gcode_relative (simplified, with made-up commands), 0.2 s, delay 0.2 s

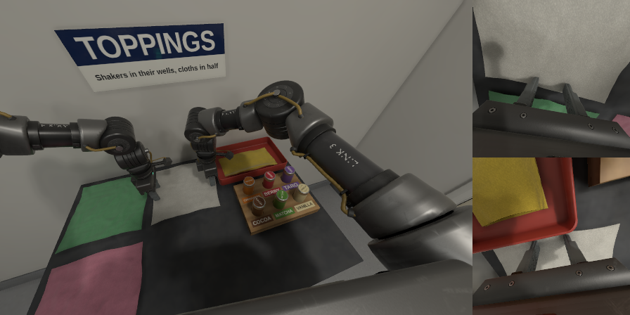R 550 33 19, 0 0 -100, -99 -16 0, 48. L 515 252 19, 1 0 -100, -99 -17 -1, 49. Base. Head -9 46. Camera 130 -12 568, 69 -11 -72, -15 -99 0

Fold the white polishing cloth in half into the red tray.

T1 G91 G1 X0.2 Y-0.8 Z-2.7
T2 G91 G1 X0.1 Y-0.8 Z-2.1
